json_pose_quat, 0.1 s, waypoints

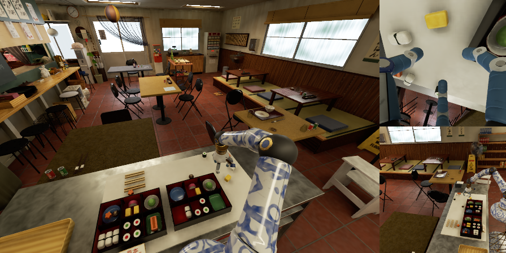R 542 -256 904, 11 -16 -98, 28 95 -12, 69, tips 0 -42 147, 37 21 147, -37 21 146. Base. Camera 24 122 1598, 79 -27 -55, -32 -95 0
{"arm": {"position": [0.542, -0.256, 0.904], "rotation": [0.066, 0.138, 0.986, -0.070], "gripper": 0.069, "thumb": [0.000, -0.042, 0.147], "index": [0.037, 0.021, 0.147], "middle": [-0.037, 0.021, 0.146]}, "base": [0.000, 0.000, 0.000]}

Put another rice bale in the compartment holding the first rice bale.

{"arm": {"position": [0.561, -0.315, 0.902], "rotation": [0.053, 0.109, 0.992, -0.029], "gripper": 0.070, "thumb": [0.000, -0.043, 0.147], "middle": [-0.037, 0.022, 0.146]}, "base": [0.000, -0.001, 0.000]}
